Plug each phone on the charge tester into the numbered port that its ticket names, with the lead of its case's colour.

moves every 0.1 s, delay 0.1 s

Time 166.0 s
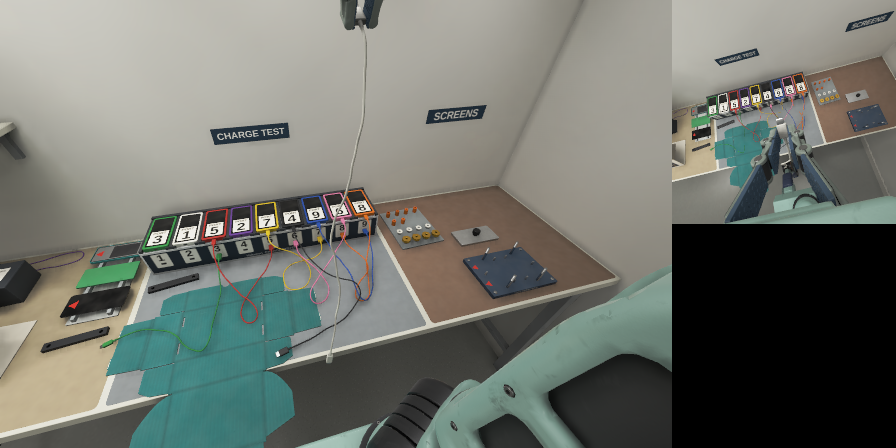C540 R507504348491589545597497525014e537505260

B490524500
B491520501
B493516501
B495513500
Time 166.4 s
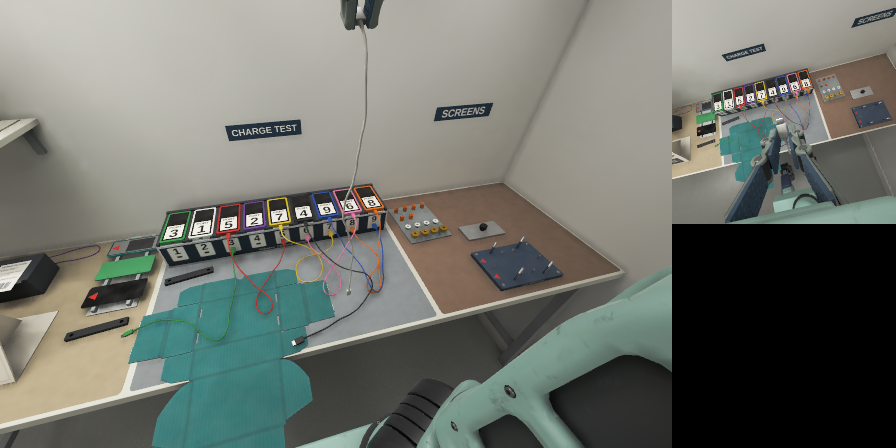C540 R508504348491589545597497525014e536505259

B496509500
B498505500
hold
B500502500
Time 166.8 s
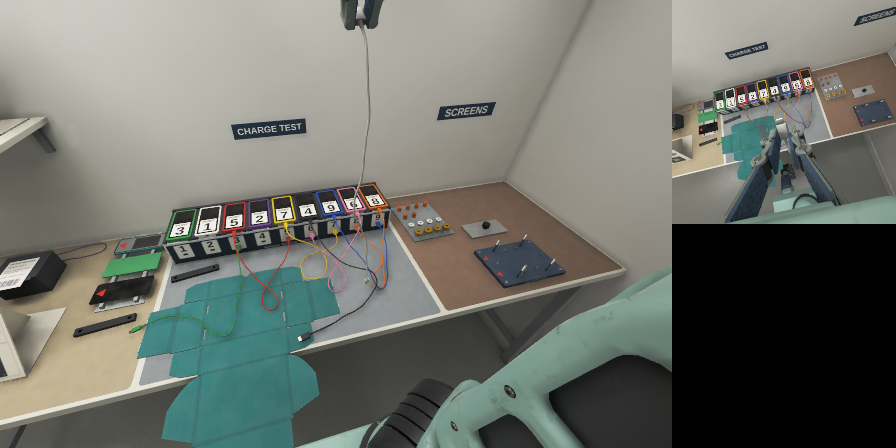C540 R508504348491589545597497525014e535505259

B500504500
B500508500
B500510500
B499513500
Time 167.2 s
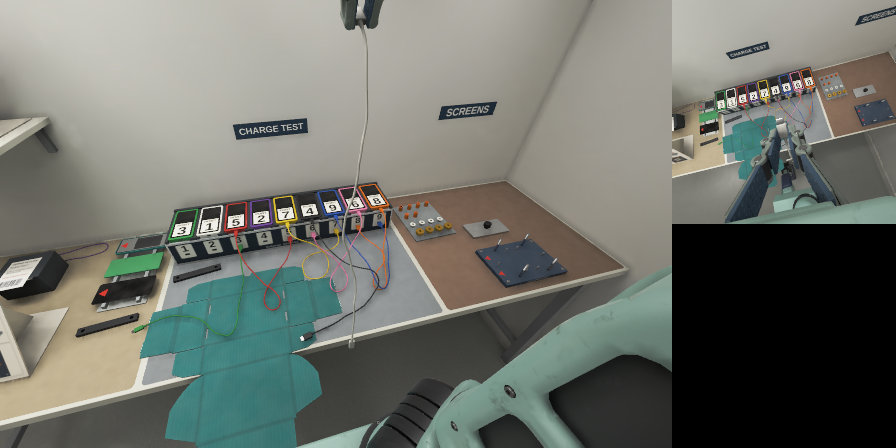C540 R508504348491589545597497525014e536505259

B499515500
B500518500
B500520500
B500522500
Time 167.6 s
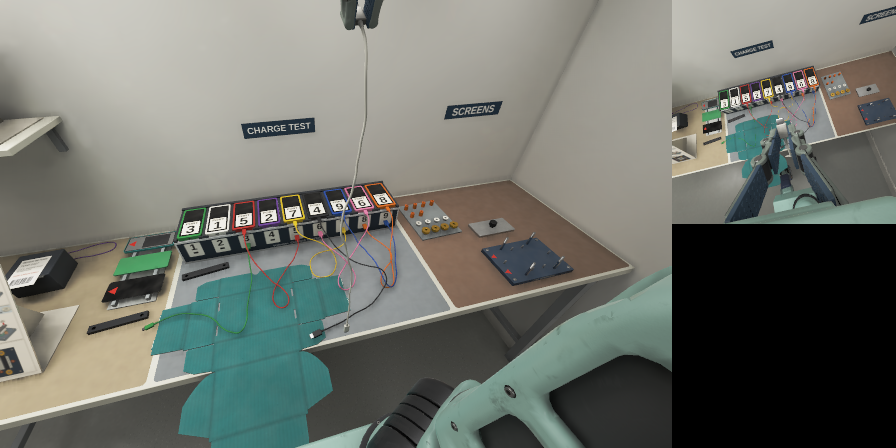C540 R508504348491589545597497525014e536505259

B500524500
B500526499
B500528499
B500530500
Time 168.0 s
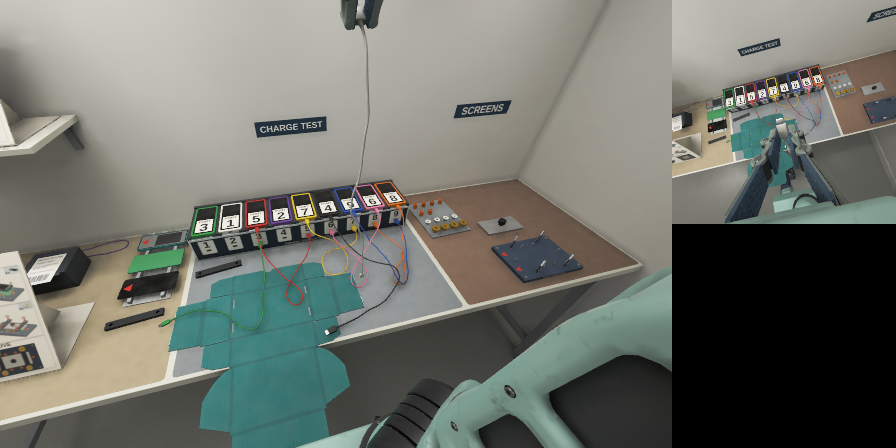C540 R508504348491589545597497525014e537505259

B500532500
B500533500
B500535500
B500536500
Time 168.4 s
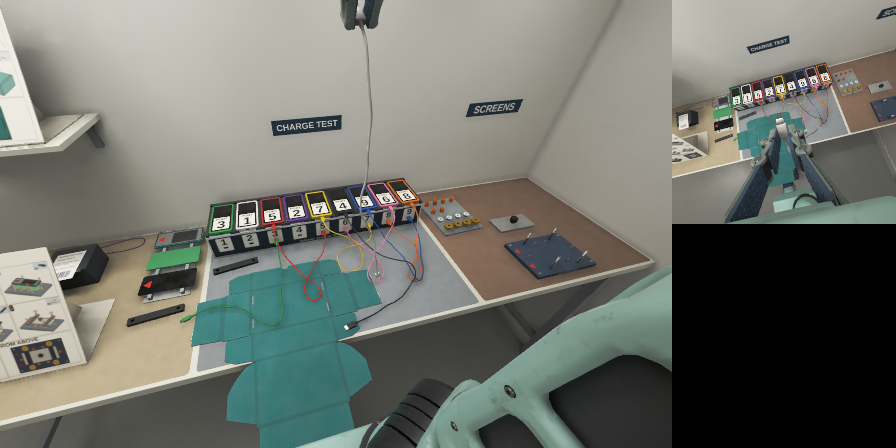C540 R508504348491589545597497525014e537505259

B500537500
B500537500
B500538500
B500539500
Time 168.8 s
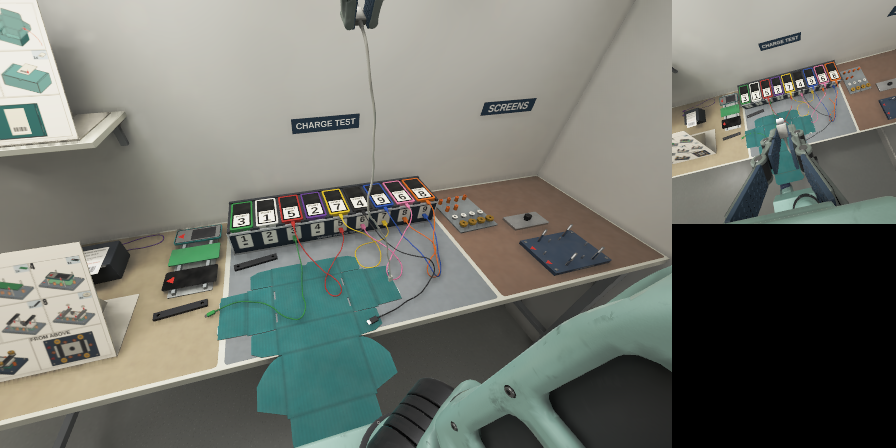C540 R508504348491589545597497525014e537505259

B500540499
B500540499
B500539500
B500539500
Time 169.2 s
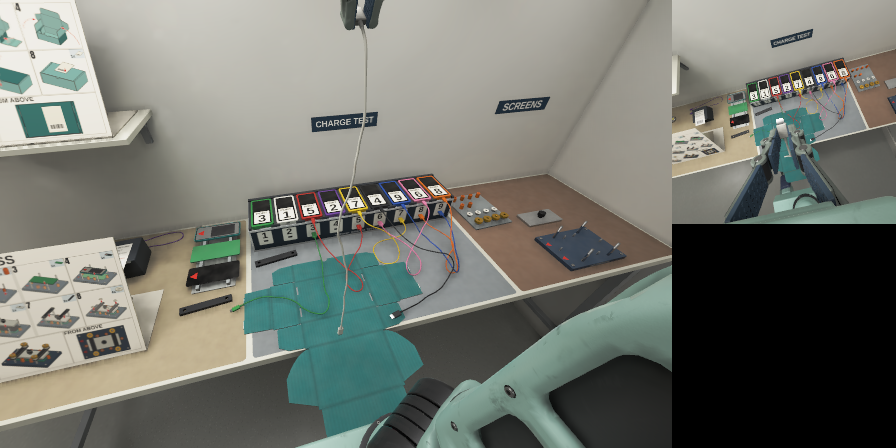C540 R508504348491589545597497525014e535505259

B500539500
B500539500
B500538500
B500537500
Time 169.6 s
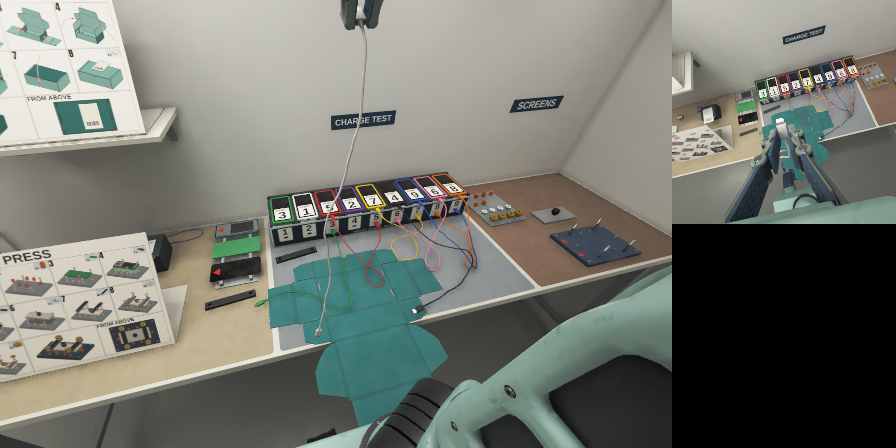C540 R508504348491589545597497525014e537505259

B500536500
B499535500
B499534500
B500532500
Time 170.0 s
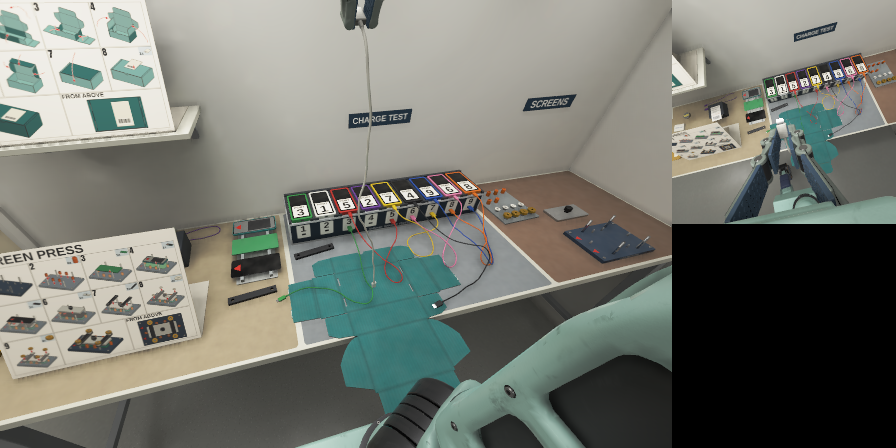C540 R508504348491589545597497525014e535505259

B501531499
B500529499
B500527500
B500525500
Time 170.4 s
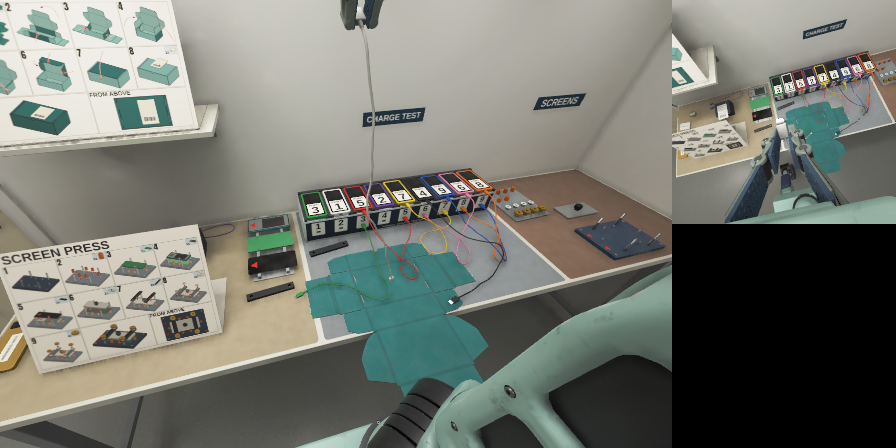C540 R508504348491589545597497525014e537505259

B500523500
B500521500
B500519500
B500516500
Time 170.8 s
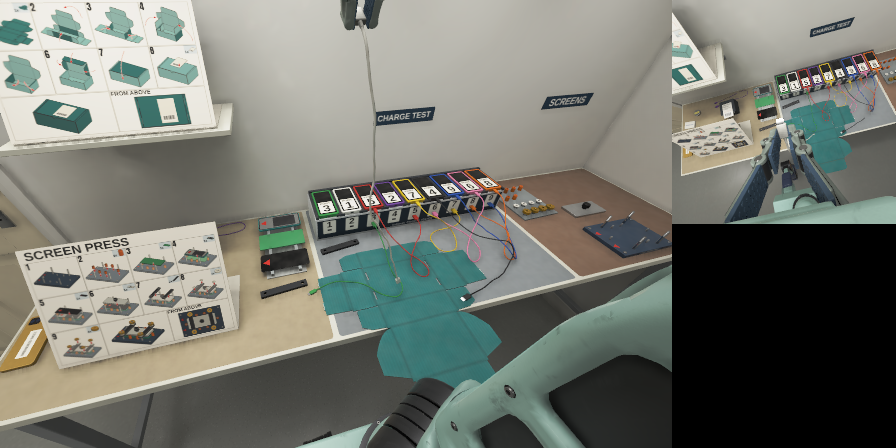C540 R508504348491589545597497525014e535505259

B500514500
B500511500
B500508500
B500505500
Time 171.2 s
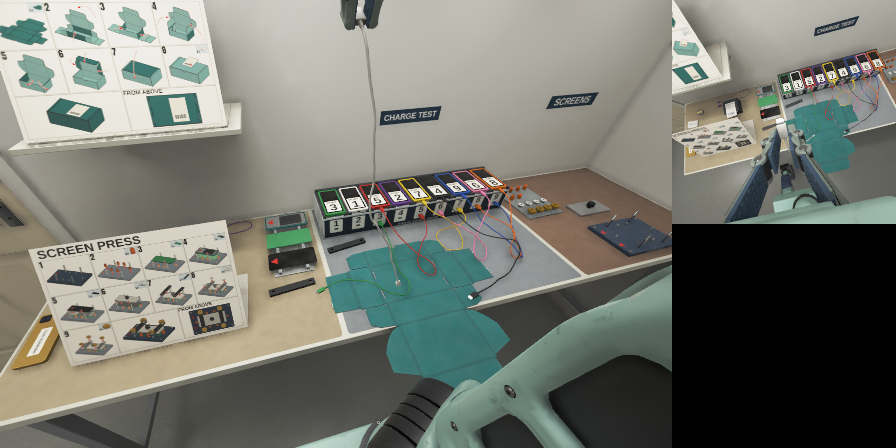C540 R508504348491589545597497525014e536505259

B500503500
B501503500
B507507500
B516515500
